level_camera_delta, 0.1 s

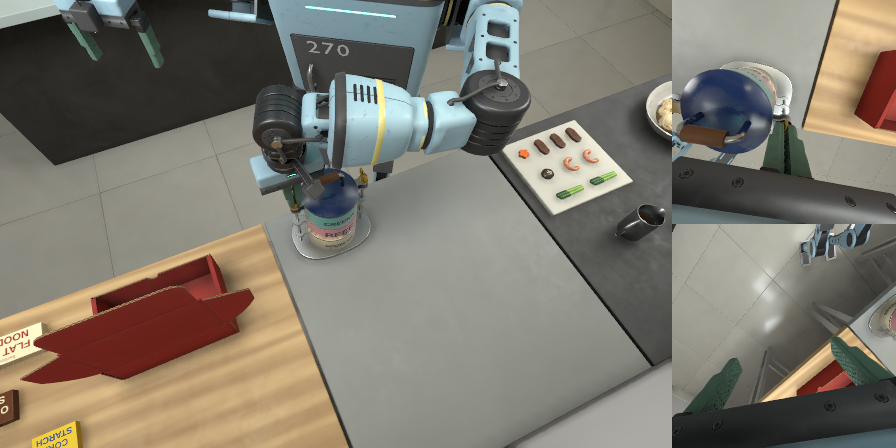R -380 477 607, 0 100 0, 98 0 -18, 110. L -83 628 398, 0 100 0, -93 0 -37, 3. Base. Camera 817, -1 88 48, 100 1 0

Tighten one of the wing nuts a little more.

R500500500 L500500500500499500527 B500500500
